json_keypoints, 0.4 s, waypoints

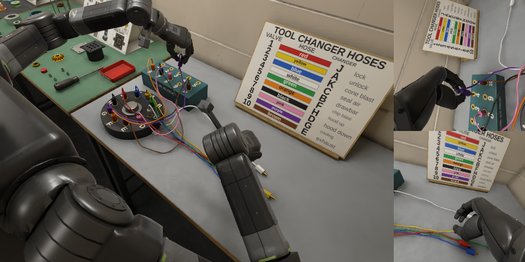R 412 -211 104, 11 34 -93, 94 -33 -1, 12, tips 15 34 124, 24 62 125, 6 61 125, -10 40 65, -22 39 59. L 583 132 188, 28 21 -94, -62 79 -1, 7, tips 15 -34 124, 25 -57 126, 6 -55 125, -10 -43 56, -22 -42 51. Base. Camera 17 -406 645, 53 43 -73, 64 -77 0
{"right": {"points": [398.7, -252.4, 215.9, 396.3, -206.0, 104.1, 427.0, -216.9, 103.6], "thumb": [15.1, 33.6, 123.6], "index": [23.5, 61.5, 125.2], "middle": [6.3, 60.6, 124.7], "ring": [-9.6, 39.9, 65.2], "little": [-21.5, 39.1, 58.8]}, "left": {"points": [549.2, 107.0, 300.4, 574.6, 142.6, 187.9, 591.1, 121.5, 188.1], "thumb": [14.6, -34.1, 123.7], "index": [25.3, -57.1, 126.1], "middle": [5.7, -54.8, 125.2], "ring": [-10.0, -43.2, 55.7], "little": [-21.9, -42.1, 50.8]}, "base": [0.0, 0.0, 0.000]}

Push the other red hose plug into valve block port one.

{"right": {"points": [382.7, -252.0, 204.5, 367.6, -240.3, 84.7, 401.8, -249.4, 84.8], "thumb": [14.9, 31.6, 124.0], "index": [23.7, 62.3, 125.4], "middle": [6.4, 61.5, 125.0], "ring": [-9.7, 40.0, 65.8], "little": [-21.4, 39.2, 59.1]}, "left": {"points": [552.1, 115.7, 247.8, 576.3, 150.9, 135.2, 590.0, 136.3, 135.4], "thumb": [18.5, -44.5, 120.6], "index": [22.3, -46.4, 122.2], "middle": [6.7, -54.3, 124.7], "ring": [-10.1, -43.5, 55.6], "little": [-21.4, -41.7, 51.2]}, "base": [-0.5, -0.1, 0.000]}
